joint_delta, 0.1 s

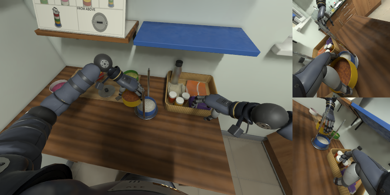R joints 60 80 -76 135 57 -33 24, 427 -196 148, 18 17 -97, 72 65 24, 59, tips 15 10 125, 24 84 126, 7 84 126, -10 40 66, -21 39 60. L joints 45 39 -41 101 85 -84 -50, 489 141 115, 5 1 -100, 6 100 1, 96, tips 17 12 122, 21 -106 122, 3 -107 126, -13 -105 123, -28 -102 104. Torso joints 692. Base. Head 8 52. Camera 125 11 596, 61 9 -79, 14 -99 0

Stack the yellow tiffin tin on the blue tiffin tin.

R500501500500500501500500t500500500i500500500m500500500r500500500l500500499 L503484489515478508523492t495487500i499509503m501520501r502507502l500500500 B500500500 E501500
